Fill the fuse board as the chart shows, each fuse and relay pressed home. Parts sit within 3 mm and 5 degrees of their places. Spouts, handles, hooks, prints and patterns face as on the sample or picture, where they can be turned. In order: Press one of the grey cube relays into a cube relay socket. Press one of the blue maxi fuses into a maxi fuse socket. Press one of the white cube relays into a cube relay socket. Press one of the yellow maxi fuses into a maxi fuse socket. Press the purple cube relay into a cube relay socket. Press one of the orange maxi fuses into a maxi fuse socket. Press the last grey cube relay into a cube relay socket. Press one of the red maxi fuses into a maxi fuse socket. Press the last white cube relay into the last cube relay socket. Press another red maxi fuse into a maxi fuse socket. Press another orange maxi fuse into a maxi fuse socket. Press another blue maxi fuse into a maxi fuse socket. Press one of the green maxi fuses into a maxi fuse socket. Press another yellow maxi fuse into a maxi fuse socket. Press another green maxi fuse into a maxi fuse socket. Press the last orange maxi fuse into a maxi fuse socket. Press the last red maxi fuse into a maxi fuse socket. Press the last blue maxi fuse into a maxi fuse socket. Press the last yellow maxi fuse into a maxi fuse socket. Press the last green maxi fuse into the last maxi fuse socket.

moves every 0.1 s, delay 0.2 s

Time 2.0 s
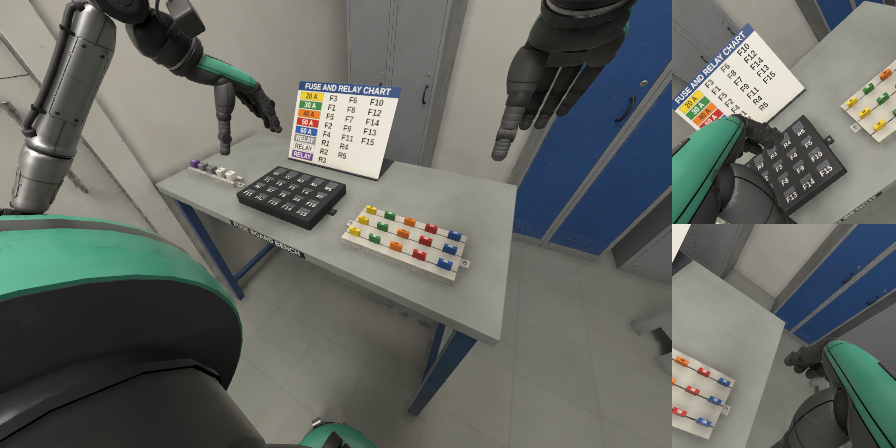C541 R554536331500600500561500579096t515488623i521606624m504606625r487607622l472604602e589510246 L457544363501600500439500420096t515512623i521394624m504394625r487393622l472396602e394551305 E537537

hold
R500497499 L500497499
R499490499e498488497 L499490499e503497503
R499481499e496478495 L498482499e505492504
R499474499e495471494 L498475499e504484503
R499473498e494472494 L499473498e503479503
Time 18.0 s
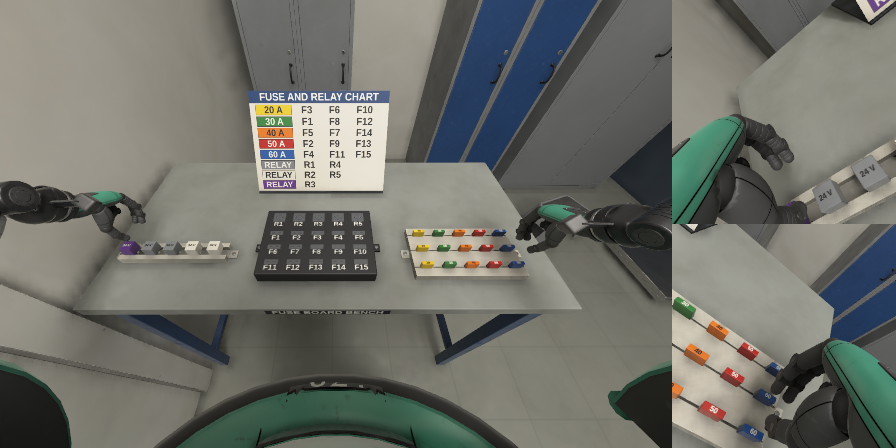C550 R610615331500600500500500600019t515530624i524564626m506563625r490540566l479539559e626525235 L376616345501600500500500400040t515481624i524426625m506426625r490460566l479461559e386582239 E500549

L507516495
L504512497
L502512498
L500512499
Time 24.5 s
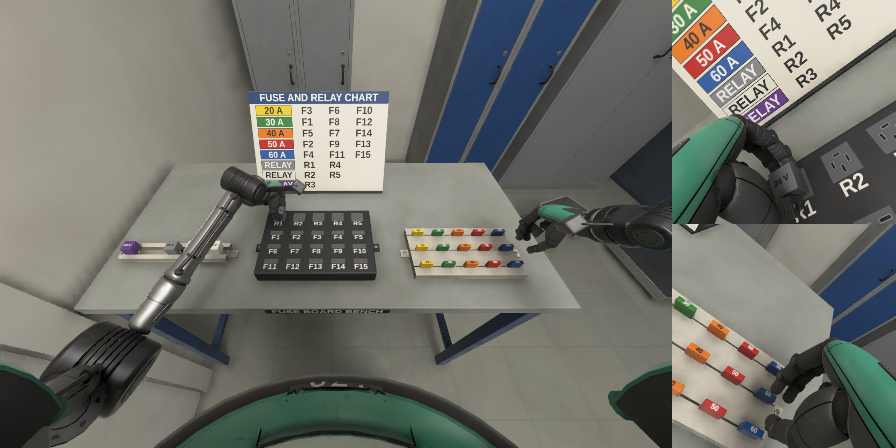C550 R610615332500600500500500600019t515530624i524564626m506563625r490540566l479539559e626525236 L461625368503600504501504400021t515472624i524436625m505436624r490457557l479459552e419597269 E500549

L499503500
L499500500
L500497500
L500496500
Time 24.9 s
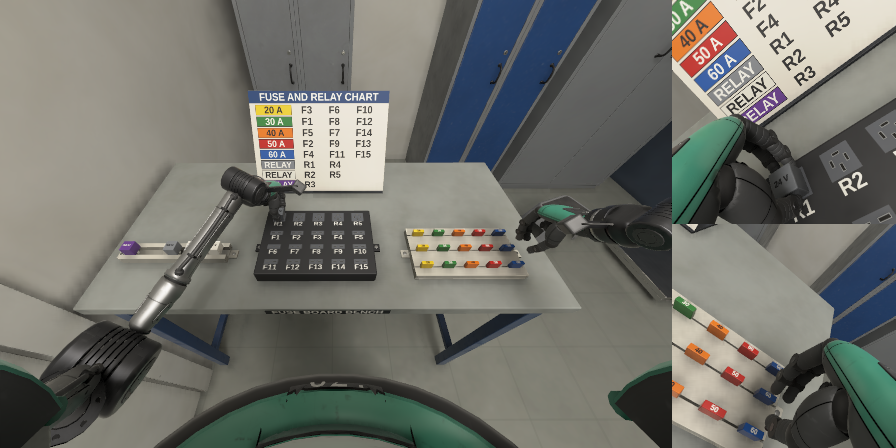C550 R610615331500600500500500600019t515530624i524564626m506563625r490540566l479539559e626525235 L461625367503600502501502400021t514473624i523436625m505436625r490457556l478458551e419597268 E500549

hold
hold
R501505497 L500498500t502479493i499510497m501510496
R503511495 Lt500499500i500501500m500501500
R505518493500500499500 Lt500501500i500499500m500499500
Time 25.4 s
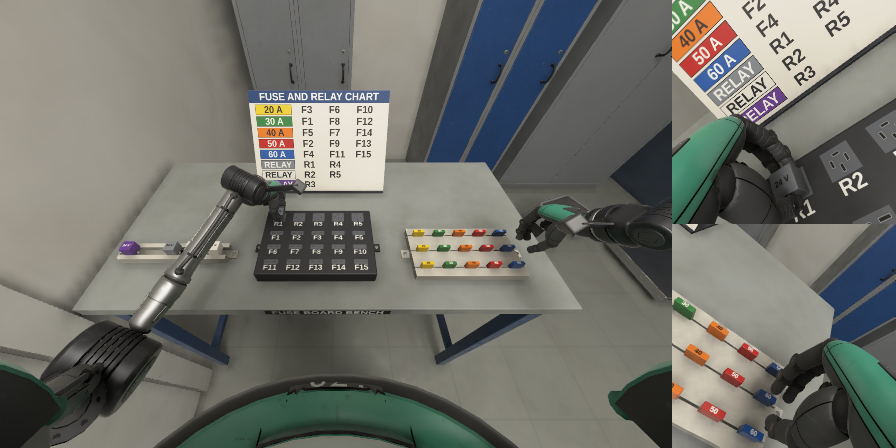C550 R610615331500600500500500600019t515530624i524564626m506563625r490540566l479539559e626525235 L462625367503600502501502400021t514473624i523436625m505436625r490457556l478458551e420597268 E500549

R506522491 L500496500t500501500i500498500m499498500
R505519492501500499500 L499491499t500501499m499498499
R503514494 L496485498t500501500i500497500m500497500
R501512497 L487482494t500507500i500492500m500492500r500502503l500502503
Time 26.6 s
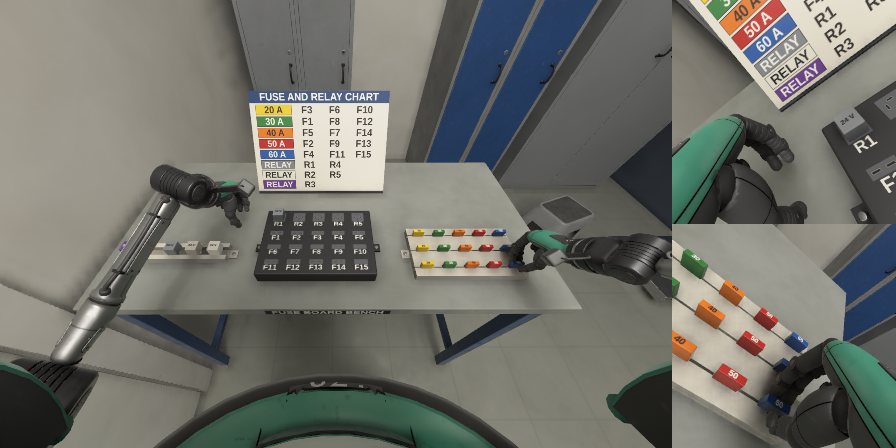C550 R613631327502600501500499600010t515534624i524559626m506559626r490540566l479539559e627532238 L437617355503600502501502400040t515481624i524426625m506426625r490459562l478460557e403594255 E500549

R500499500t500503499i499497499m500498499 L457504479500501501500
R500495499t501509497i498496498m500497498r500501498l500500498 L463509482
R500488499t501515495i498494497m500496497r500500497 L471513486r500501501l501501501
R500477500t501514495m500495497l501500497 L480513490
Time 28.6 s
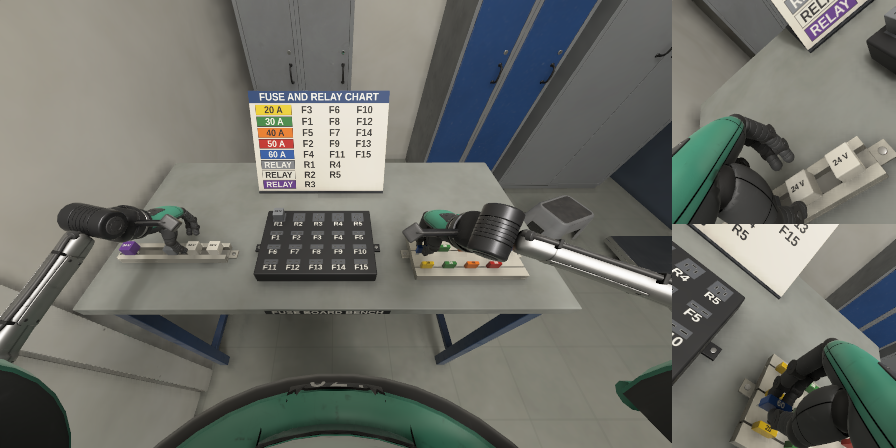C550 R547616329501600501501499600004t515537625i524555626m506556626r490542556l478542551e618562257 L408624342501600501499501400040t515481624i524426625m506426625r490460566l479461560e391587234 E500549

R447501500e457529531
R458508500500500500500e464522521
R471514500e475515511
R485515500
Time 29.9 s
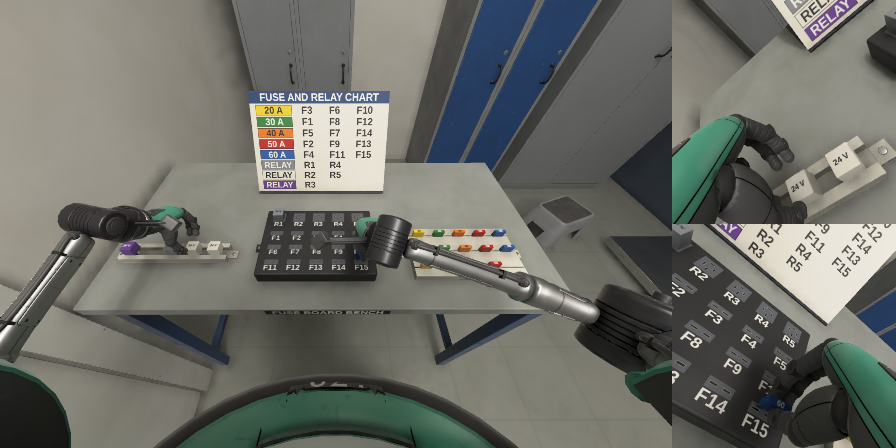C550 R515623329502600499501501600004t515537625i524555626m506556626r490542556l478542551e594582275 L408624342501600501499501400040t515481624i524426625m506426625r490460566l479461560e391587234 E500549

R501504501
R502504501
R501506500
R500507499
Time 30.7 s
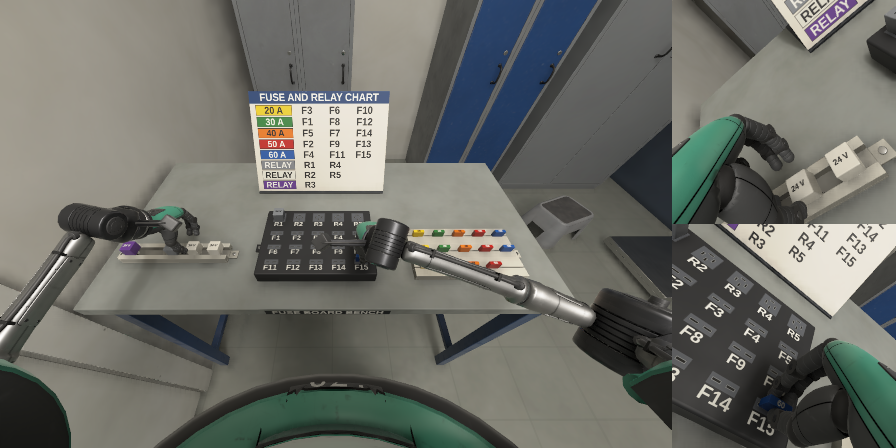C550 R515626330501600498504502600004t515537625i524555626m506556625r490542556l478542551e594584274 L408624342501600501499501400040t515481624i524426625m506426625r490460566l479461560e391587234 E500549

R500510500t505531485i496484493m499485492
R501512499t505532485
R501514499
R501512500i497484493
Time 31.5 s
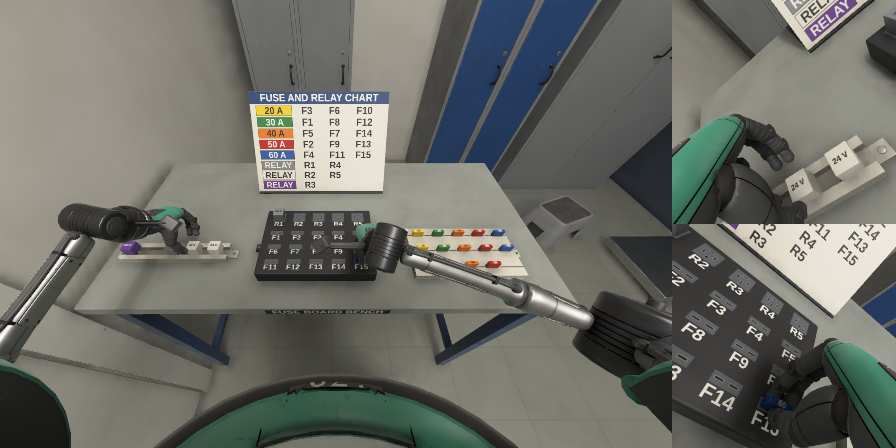C550 R515628330500600499503501600003t515537624i525554625m505555625r490543556l478542551e593584274 L408624342501600502499502400040t515481624i524426625m506426625r490460566l479461560e391587235 E500549

R500498500
hold
hold
hold
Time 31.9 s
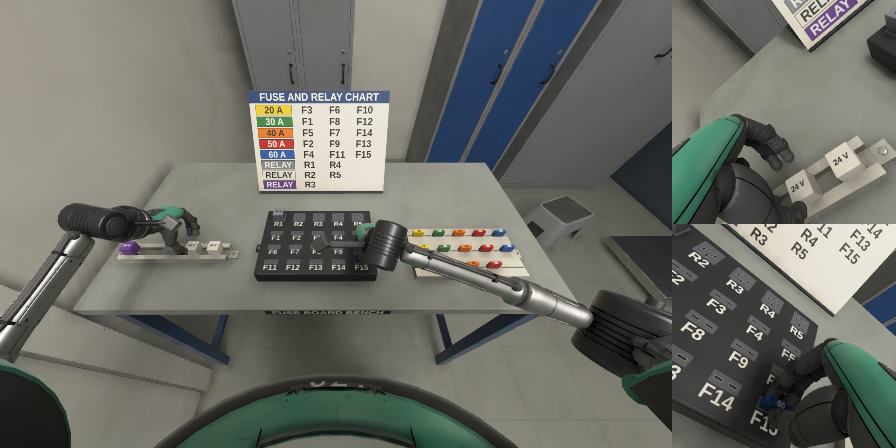C550 R515628329501600497504503600003t515537624i526554625m506555625r490543556l478542551e593584273 L408624342501600501499501400040t515481624i524426625m506426625r490460566l479461560e391587234 E500549

hold
Rt502517494i497492497m500492496 L500506500
R500500500t500501500i500500501m500499500 L501511499
R500499500t500499500i500501500m500501500 L501512499
R500498500t500499500i500502500m500502500 L500511499500500501500t500498500i500503500m500502500
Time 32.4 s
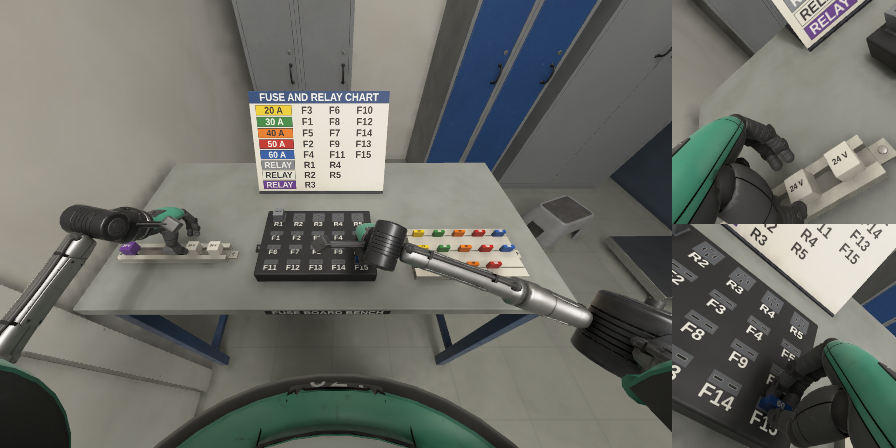C550 R515628329501600497504503600004t515536625i525555626m506556625r490543556l478542551e593584273 L407626342501600501499501400040t515481624i524426625m506426625r490460566l479461560e391587234 E500549

R502492500t500499499i500502499m500502499 L500510499t500495500i500505500m500504500
R505484500t500498499i500503499m500503499 L500507500i500505500m500504500
R517481499t500494499i500507499m500506500r500499502l500499503e516488498 L500504500t500496500i500506500m500504500
R530484498t500495500i499507500r500497504e527482491 Lt500497500i500506500m500504500
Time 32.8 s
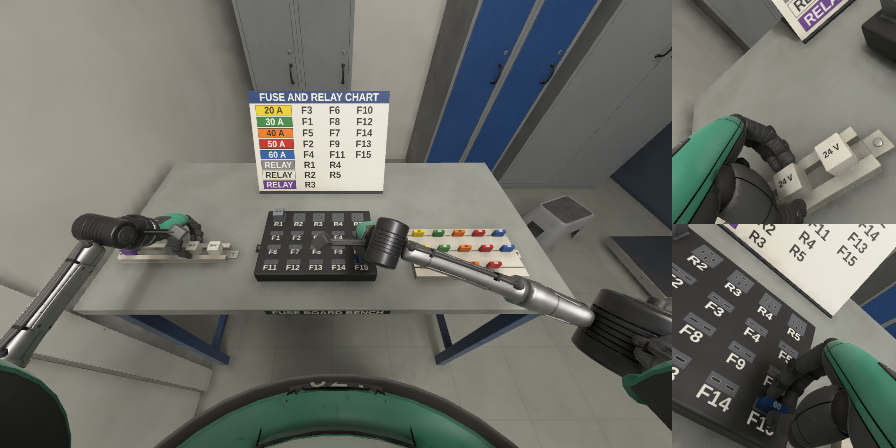C550 R516625329501600497503503600009t515534625i525557626m506558625r490543556l478542551e593584273 L408630341500600501499501400034t515478624i524429626m506429625r490460566l479461560e392588233 E500549

R542491498t500497500i499505500r500498506l501498506e536477481 Lt500497500i500506500m500504500
R550498497501499500500r500499504 Lt500496500i500506500m500504500
R553502497t500501500i499500500l500500503 Lt500501500i500500499m500504500
R552504497r500500502l500500502 L500499500t500499500i499503499m501500500
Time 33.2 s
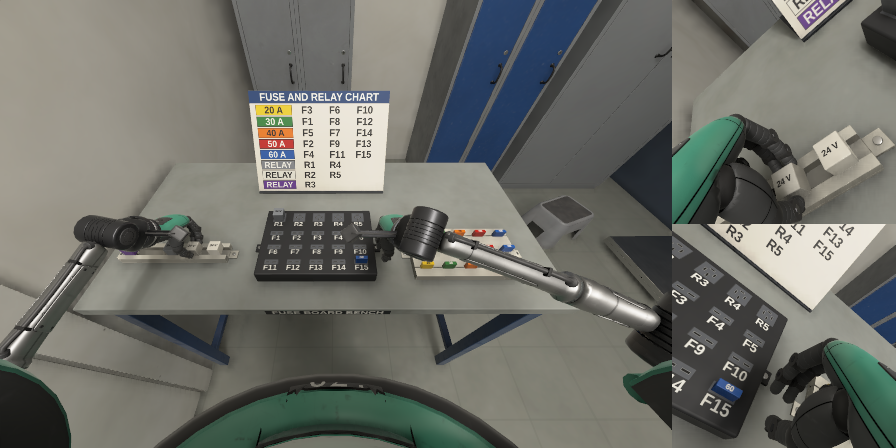C550 R530620329501600498503502600019t515529624i525564625m506563625r490540561l479540556e604577269 L408631341500600501499501400026t515475624i524435626m506433625r490460566l479461560e393589233 E500549

R545507498501499500500r500500502l500500502 L500494500t501494499i499505499m500502499r500500499l500500499
R536511499r500500502 L500487500t501488498i499507499m500503499r500500497l500500497
R525512499r500500502 L500476500t501485496i499508498m499505498l501500497
R515511499501500499500r500500502 L502468501r500500497
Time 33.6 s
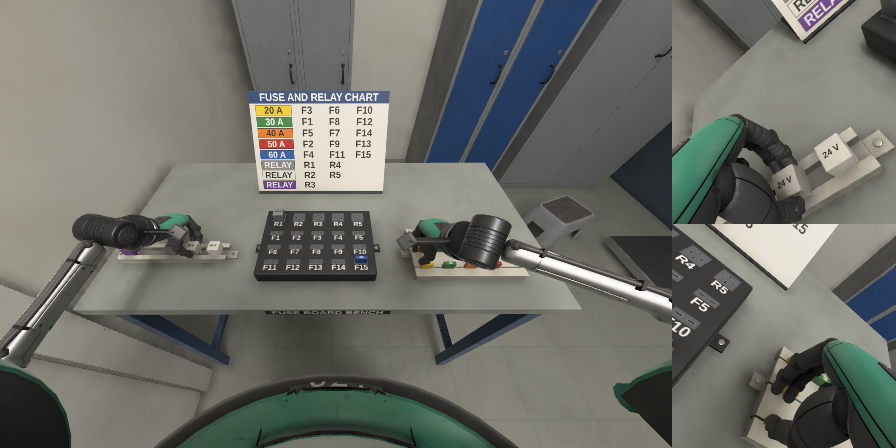C550 R551622328501600499502501600019t515530624i524564625m506564625r490540564l478539559e618563256 L408629341500600501499501400025t515475625i524436626m507434625r490460565l479461559e392588233 E500549

R507506500 L513465506i499509498m500506498r500500497l501499497
R502502500 L526468511500500499500
R500500500500500500500 L539481515r500500497
L547494518t502486497r500500497l500500498
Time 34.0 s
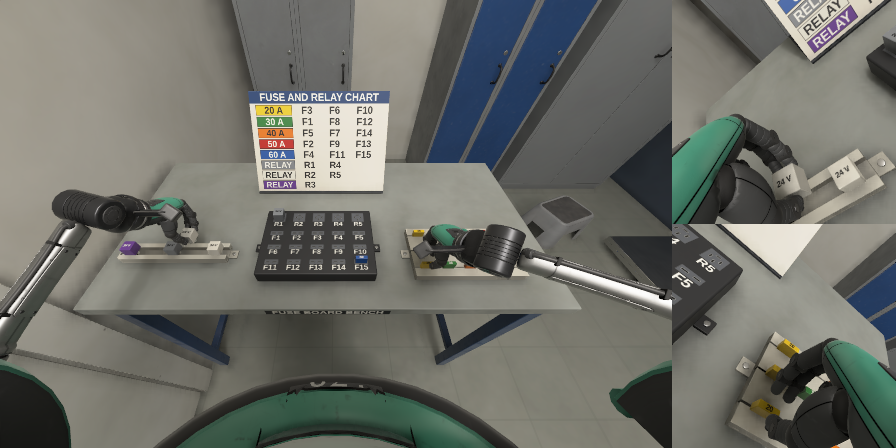C550 R557626328502600500501500600019t515530624i524564625m506564625r490540566l478540559e621559252 L411616343500600502499502400023t515474624i524436626m506435625r490460561l479460555e390586237 E500549

L551500520
L552501520m499506498r500499498l500500498
L552501520
L552501520
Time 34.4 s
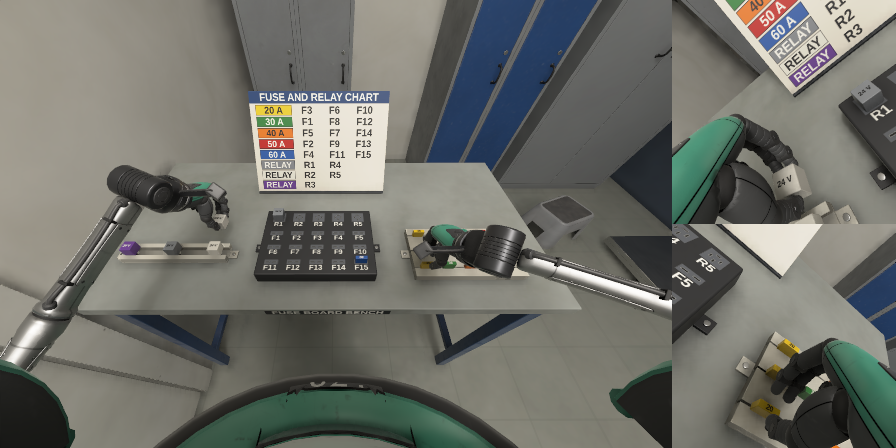C550 R556626327502600500501500600019t515530624i524564625m506564625r490540566l478540559e621559251 L432613351501600501499501400023t515474624i524437626m507435625r491460558l479460553e396590250 E500549

L551501520r499499499l500499499
L551501520
L551501520
L550502519t503486497r500499499l500499499
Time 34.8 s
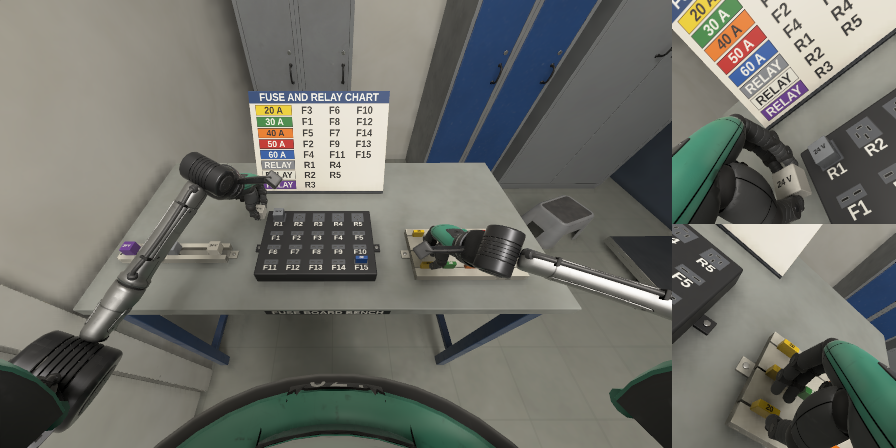C550 R556626327502600500501500600019t515530624i524564625m506564625r490540566l478540559e621559251 L455613359501600501498501400023t515474624i524437626m506435625r490459557l479459552e409594264 E500549

L538509514500499499500
L525517509
L511518504
L503512501
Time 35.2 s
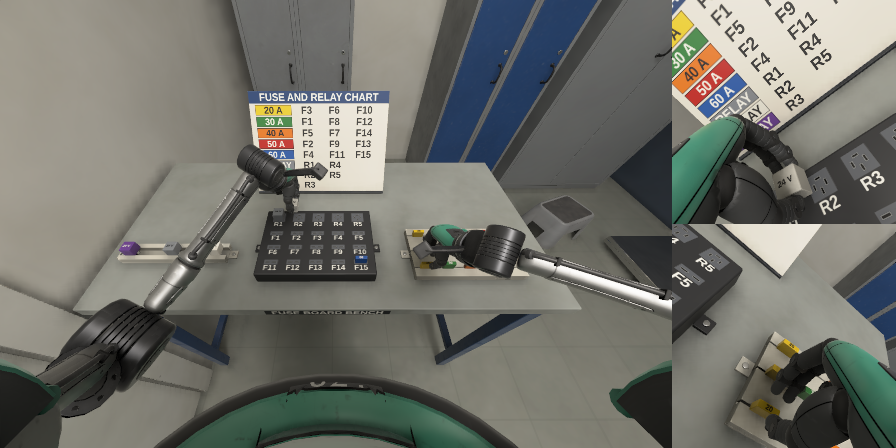C550 R556626327502600500501500600019t515530624i524564625m506564625r490540566l478540559e621559251 L473615366501600501499501400023t516474624i524437626m506435625r490458556l478458551e423594275 E500549

L499506499
L499502499
hold
hold
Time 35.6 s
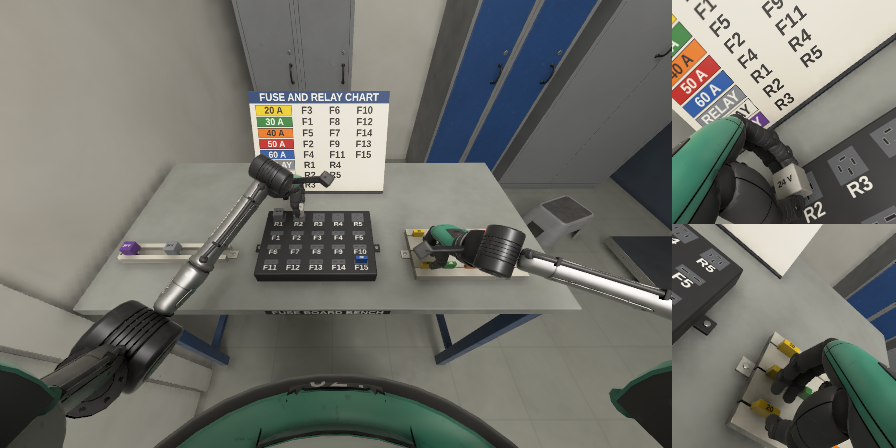C550 R556626327502600500501500600019t515530624i524564625m506564625r490540566l478540559e621559251 L475620367502600501499501400023t516474624i524437626m506435625r490458556l478458551e426595274 E500549

L499501500500498498500
L499503499500496496500
L499503499500497497500
L499502500
L499503501
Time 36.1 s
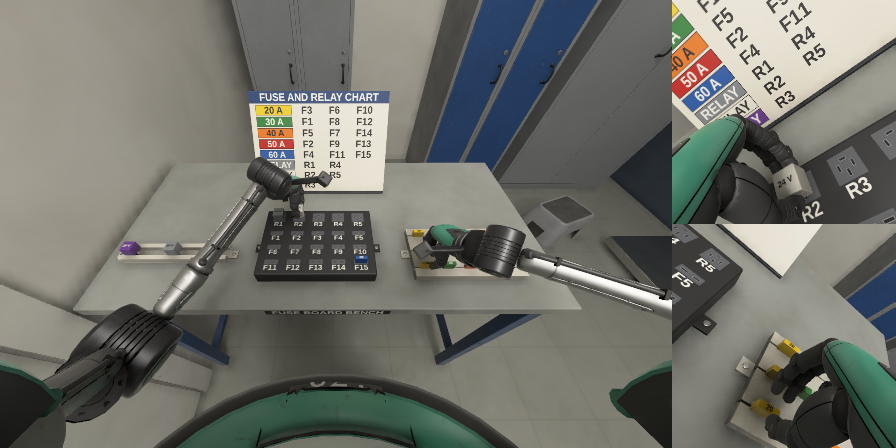C550 R556626327502600500501500600019t515530624i524564625m506564625r490540566l478540559e621559251 L475621367505600501503501400023t516474624i524437626m506435625r490458556l478458551e426596273 E500549

L499504501
L499505500t501486496i498509497r500499499
L500507500
L500506500
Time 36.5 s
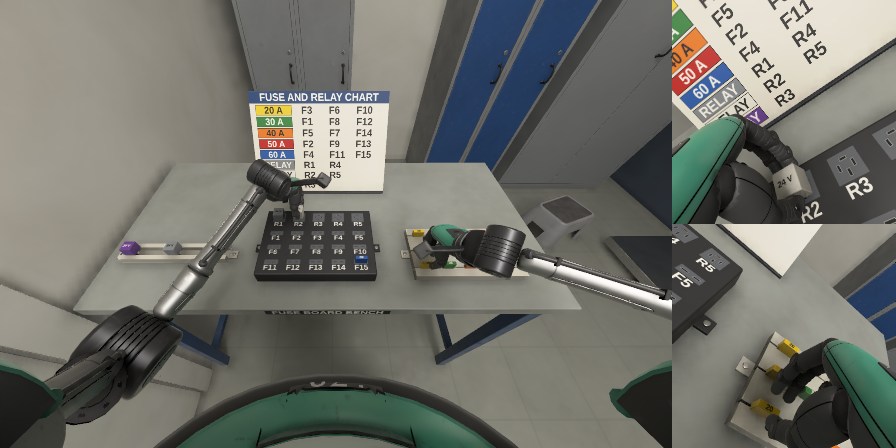C550 R556626327502600500501500600019t515530624i524564625m506564625r490540566l478540559e621559251 L475622367506600501503501400023t516474624i524437626m506435625r490458556l478458551e426596273 E500549

hold
R500500501
hold
L499505500t502481495i499510497m500506498r500500501l500500501
L499509499t503469489i498516494m500512495
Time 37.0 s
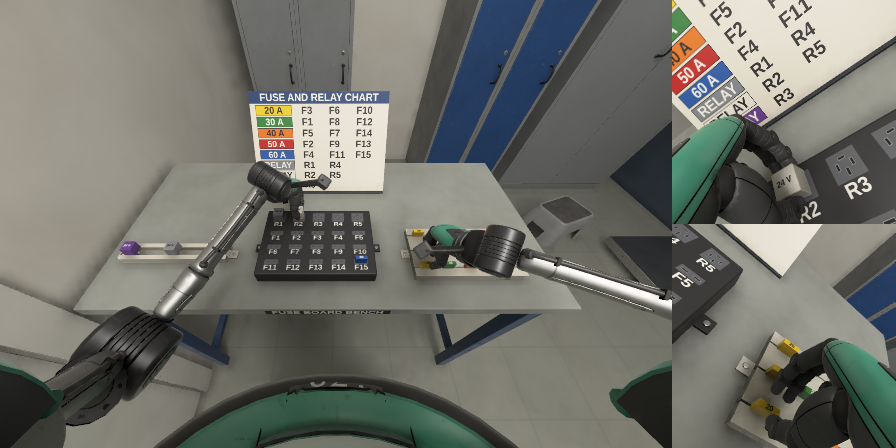C550 R556626328502600500501500600019t515530624i524564625m506564625r490540566l478540559e621559252 L475623367506600502503502400023t515475624i524437626m506436625r490457555l478458551e426596273 E500549

L499514499t505459482i497521491m499517492
L498517499t505459482
L498520499
L498521499m500517492
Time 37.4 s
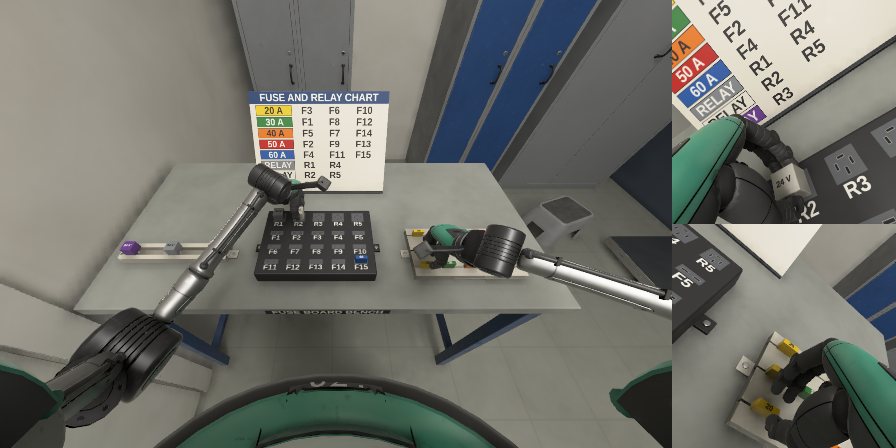C550 R556626328502600500501500600019t515530624i524564625m506564625r490540566l478540559e621559252 L475624368506600503503502400021t515474624i525438625m506437624r490457557l478458551e426597273 E500549

Lr499500499l500500499
L498511499
L499505500
L500501500
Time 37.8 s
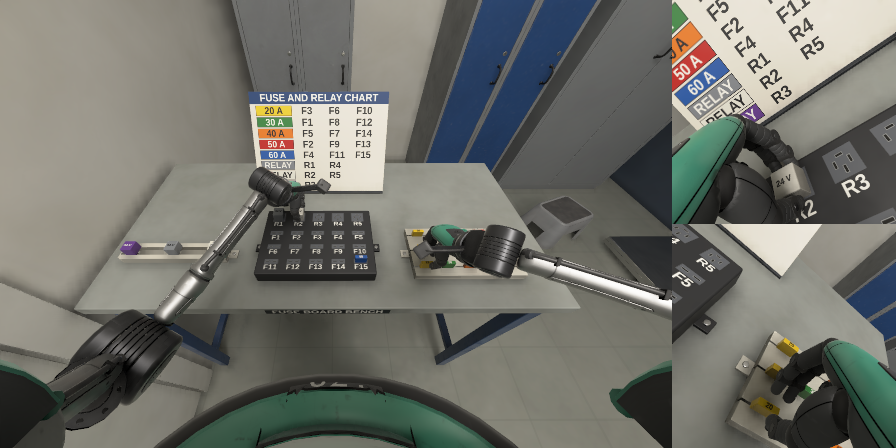C550 R556626328502600500501500600019t515530624i524564625m506564625r490540566l478540559e621559252 L475625368506600503503503400021t515474624i526438625m507437624r490457556l478458551e426597273 E500549

L500498500
L500498500
L500498500
hold
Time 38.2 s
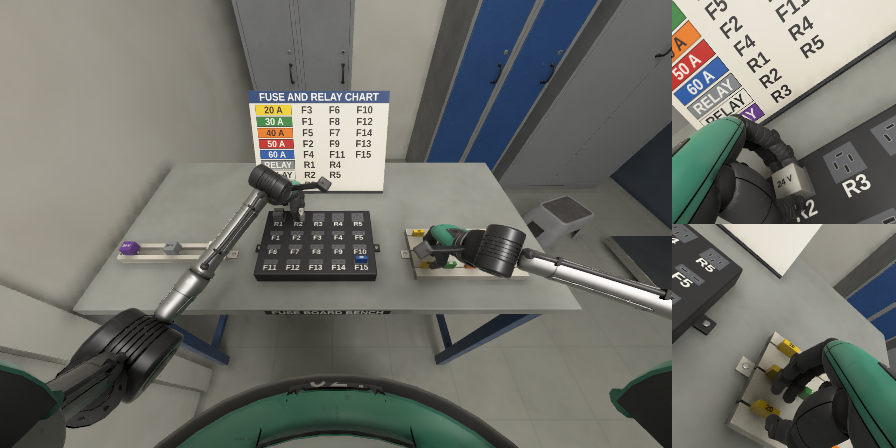C550 R556626327502600500501500600019t515530624i524564625m506564625r490540566l478540559e621559251 L475625367506600501503501400021t515474624i526438625m507437624r489457556l478458551e426597272 E500549

hold
R500505500 L500499500t502478494i497510497m499509497
R500510500 Lt500499500i500500501m500501500
R500511500501500499500 Lt500501500i500499500m500499500
R500510500t500502500i500498500m500498500 L500498500t500501500i501499500m500499500
R500509500t500504500i500496500m500495500 L499491500t500501499i500498499m500498499
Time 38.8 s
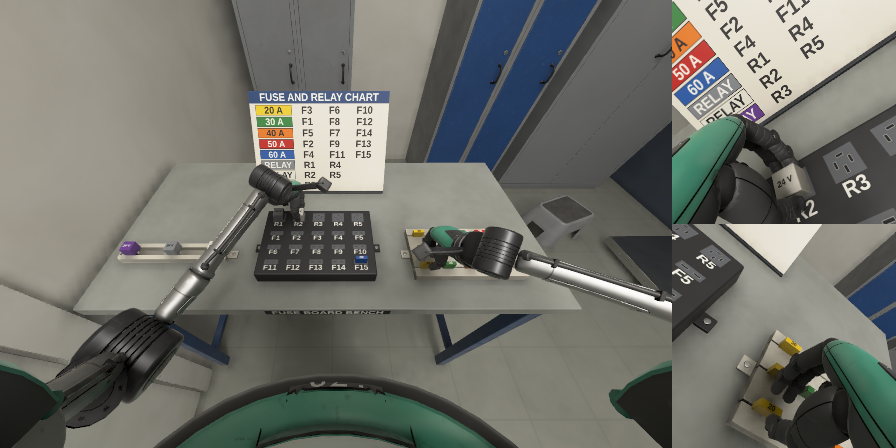C550 R557628328502600500501500600019t515530624i524564625m506564625r490540566l478540559e621559251 L475625367506600501503501400023t515475624i525437626m507436624r489457556l478458551e426597272 E500549

R500506500i500496500 L495484499t500502499i500498499m500498499
R500503500t500504500i500496500m500495500 L484482496t500506499i499490499m500491500r500501504l501501503
R500502500t500504500i500495500m500495500 L471483492t500505500i499491500m500492501
Rm500495500 L458490490t500502500m499494501r500502507l501502506
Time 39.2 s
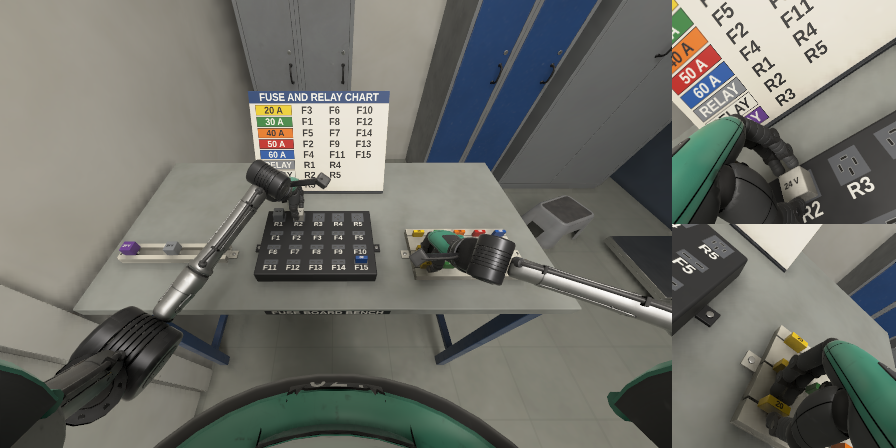C550 R557632328503600501501499600012t515533624i524561625m506560625r490540566l478540559e620561251 L474621367506600502503501400028t515478624i526435625m507434624r489457556l478458551e425596273 E500549

R499499499t500499500i500495500m501500500 L450496488t500500501i499498501l500501504
R499494499t500502499i500499499m500499499 L448499487t500499501r500500504l500500503
R500489500t500508498i499498499m500497498r500500499 L448499487500501501500i499500500r500500502l500500502
R501479500t501513496i499497498m499494497r500500497l500500497 L448499487t500499500r500500502
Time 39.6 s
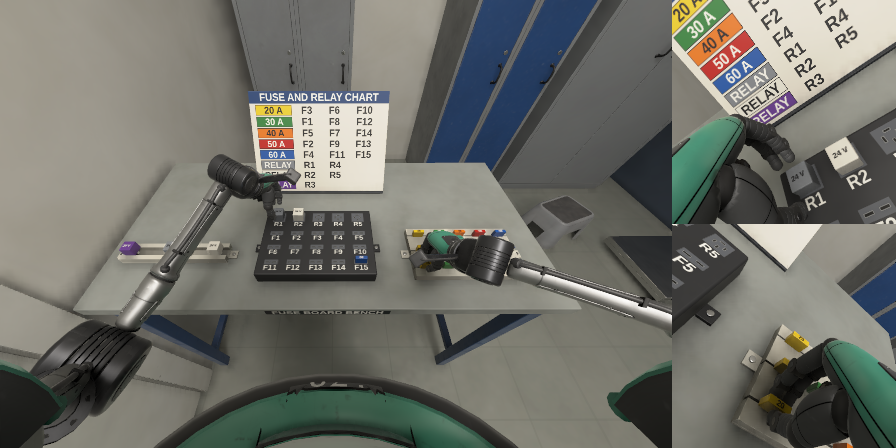C550 R557632328503600501501499600007t515534625i524556626m506556626r490540566l478540559e620562251 L457617363506600502503501400040t515482624i525426625m506426625r490459562l478460556e415595267 E500549

R499472500t501514496i499495498m500494497l501500497 L448498487
R488468503t501512496i499494498m500493497r500500497 L448498487500501501500r500500502l501500501
R475471507499500500500r500500497l501501498e491510520 L448499488
R464482511l500500498 L447500488
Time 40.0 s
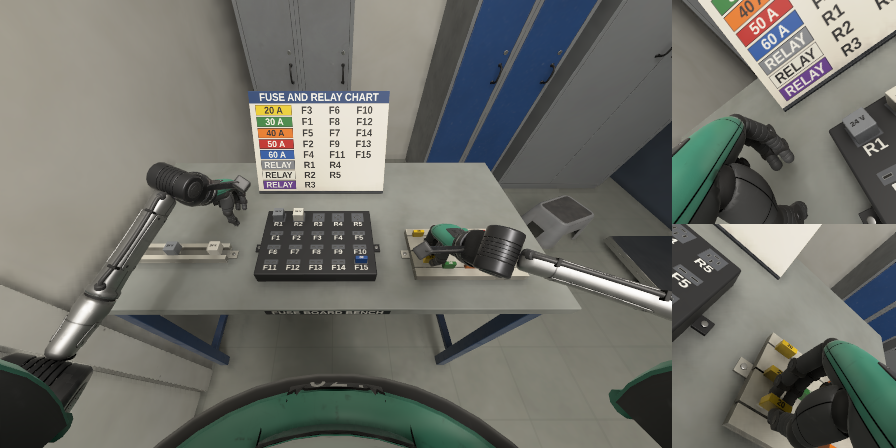C550 R556624328503600501501499600005t515537624i524556625m506556625r490540564l479540557e621558251 L435617358505600502502501400039t515481625i524426625m506426625r490459565l478460558e402592256 E500549

R456493514499500501500r500500497l500500498 L447500488l500501501
R452499515r500500497l500500498 L448500488500501501500
R452500515 L448500487
R453500514499500500500r500501497l500501498 L448500487
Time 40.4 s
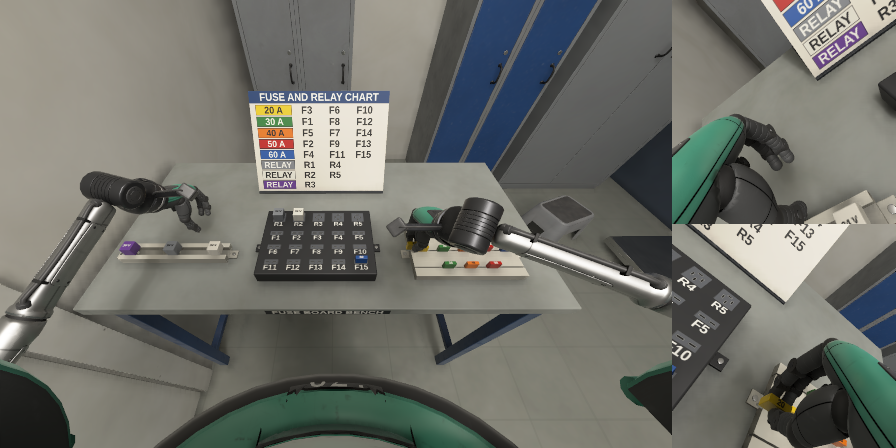C550 R542616332502600500502500600004t515537624i524556625m507556625r490540561l479540555e614567262 L412617352504600502501502400039t515480624i524426625m506426625r490459566l479460559e392587246 E500549

R455501514e460517531 L449500487
R464508511e469512521 L449503488499500501500
R476515507500501500500r499501499l500501499e479509510 L450507488500501501500
R489515503500501501500 L457510489500501501500
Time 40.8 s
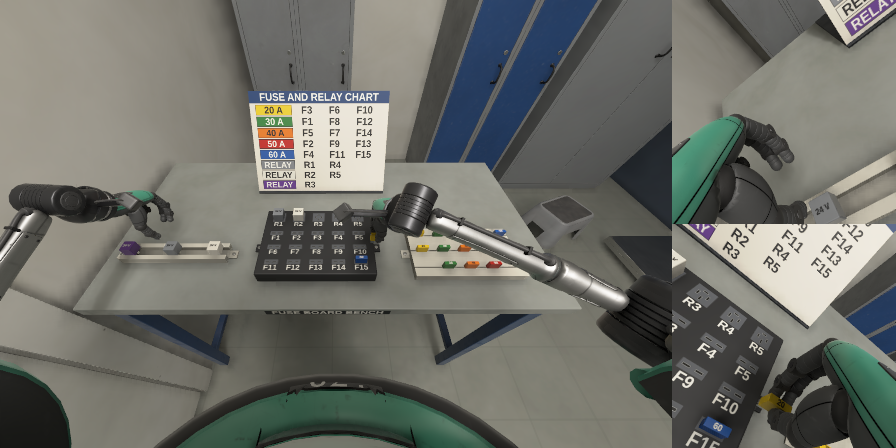C550 R522616339502600498502502600004t515537624i524556625m507556625r490541557l479541552e597578277 L389618347503600502500502400039t515480624i524426625m506426625r490459566l478461560e386581239 E500549

R497511501 L466512491
R501506500r500502499 L476511493
L484507496500500501500
L492504498
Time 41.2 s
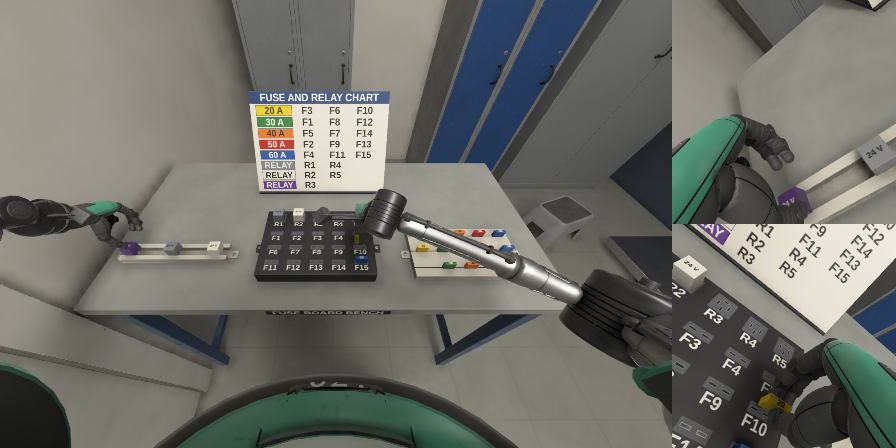C550 R515622341501600498503502600004t515537624i524556625m507556625r490542557l478542551e591581279 L370622343502600501499501400039t515480624i524426625m506426625r490459566l478461560e384579236 E500549

hold
hold
hold
hold
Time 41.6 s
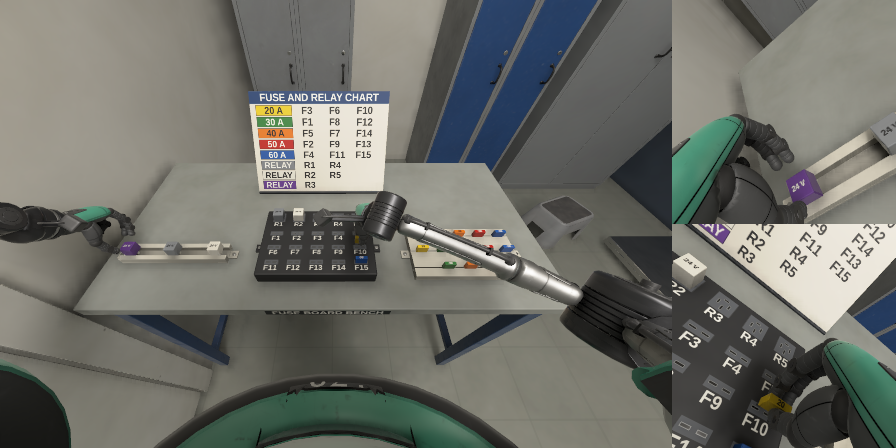C550 R515623341501600498503502600004t515537624i524556625m507556625r490543556l478542551e591581279 L365625342501600501499501400039t515480624i524426625m506426625r490459566l478461560e384579236 E500549

hold
L501499500
hold
hold
L500500500
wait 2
R499501499501499498500
R498503499502498496500
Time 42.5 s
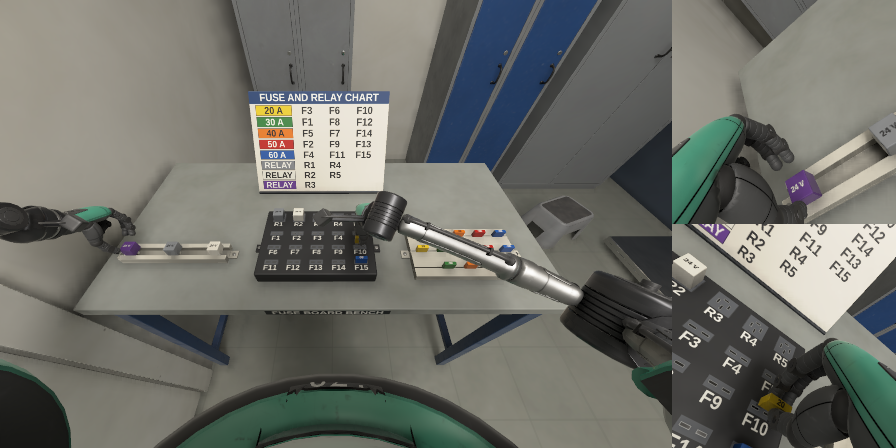C550 R515623341501600498503502600004t515537624i524556625m507556625r490543556l478542551e591581279 L366625342501600501499501400039t515480624i524426625m506426625r490459566l478461560e384579236 E500549

R499504499
R500505500
R501505501500500499500t502512496
R502504501
